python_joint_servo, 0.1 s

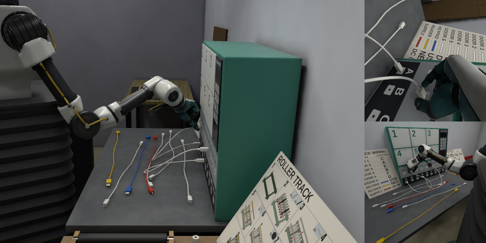R joints 22 6 95 23 -67 -74, 603 -243 961, 56 -32 -76, 48 88 -1, 11, tips 15 29 124, 15 66 125, 7 43 68, -10 41 61, -21 40 55. Torso joints 432. Base. Camera -155 -1389 1386, 50 82 -28, 86 -51 2
arm.servo_j([0.376, 0.105, 1.662, 0.400, -1.169, -1.294])
arm.gripper.move(0.011)
arm.move_thumb(0.015, 0.029, 0.124)
arm.move_index(0.015, 0.066, 0.125)
arm.move_middle(0.007, 0.043, 0.068)
arm.move_ring(-0.010, 0.041, 0.061)
arm.move_little(-0.021, 0.040, 0.055)
torso.move(0.432)
base.move(0.000, 0.000, 0.000)

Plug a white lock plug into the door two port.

arm.servo_j([0.363, 0.104, 1.667, 0.405, -1.147, -1.300])
arm.gripper.move(0.010)
arm.move_index(0.014, 0.065, 0.125)
arm.move_middle(0.006, 0.043, 0.070)
arm.move_ring(-0.010, 0.041, 0.063)
arm.move_little(-0.021, 0.039, 0.059)
